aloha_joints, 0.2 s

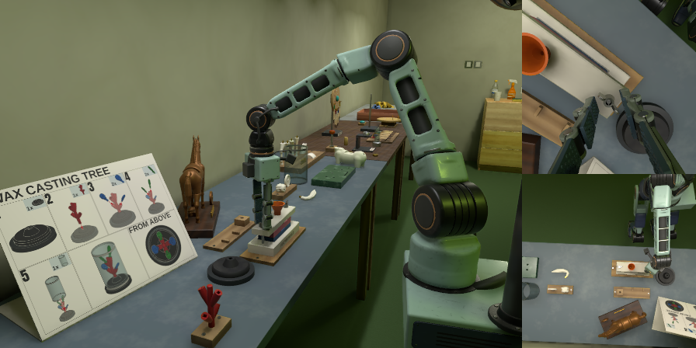R joints 61 32 51 102 151 -60 137, 472 -180 114, 0 0 -100, -70 72 0, 34. Torso joints 274. Base. Camera 152 875 554, 28 -92 -27, -96 -29 -1
[1.066, 0.557, 0.898, 1.784, 2.642, -1.046, 2.387, 0.25, 0.274, 0.000, 0.000, 0.000]

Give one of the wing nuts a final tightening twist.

[1.079, 0.539, 0.913, 1.767, 2.666, -1.077, 2.368, 0.28, 0.274, 0.000, 0.000, 0.000]
